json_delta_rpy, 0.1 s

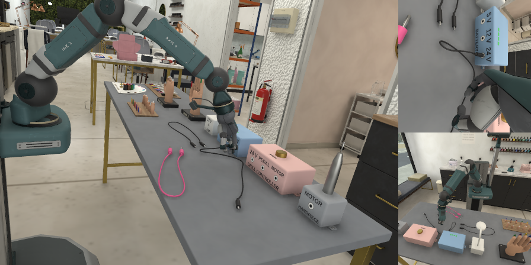R 570 -344 56, -18 -55 -82, 82 37 -43, 12, tips 17 28 106, 18 66 107, 6 43 74. Base. Camera 24 -990 396, 52 79 -32, 85 -50 14

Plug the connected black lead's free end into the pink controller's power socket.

{"arm": {"position": {"x": -8.7, "y": -18.2, "z": 0.6}, "rotation": {"roll": 1.0, "pitch": -2.2, "yaw": -6.2}}}
